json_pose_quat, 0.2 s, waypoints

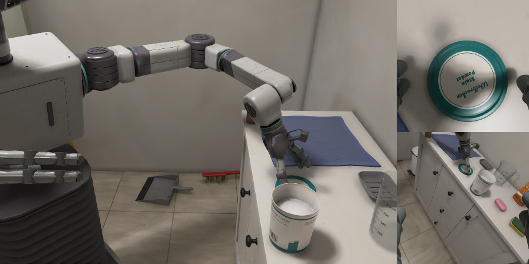R 554 -69 325, 8 90 -44, 90 13 43, 126, tips 0 -75 146, 12 74 147, -12 74 147. L 638 519 39, 47 19 -86, 28 -96 -5, 123, tips 0 71 145, 12 -69 147, -12 -69 147. Camera 999 -185 626, -63 59 -51, 68 73 0
{"right": {"position": [0.554, -0.069, 0.325], "rotation": [0.252, -0.466, -0.708, -0.468], "gripper": 0.126, "thumb": [0.000, -0.075, 0.146], "index": [0.012, 0.074, 0.147], "middle": [-0.012, 0.074, 0.147]}, "left": {"position": [0.638, 0.519, 0.039], "rotation": [0.062, -0.956, -0.130, -0.254], "gripper": 0.123, "thumb": [0.000, 0.071, 0.145], "index": [0.012, -0.069, 0.147], "middle": [-0.012, -0.069, 0.147]}}

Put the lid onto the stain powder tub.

{"right": {"rotation": [0.251, -0.466, -0.707, -0.468]}, "left": {"position": [0.640, 0.519, 0.038]}}
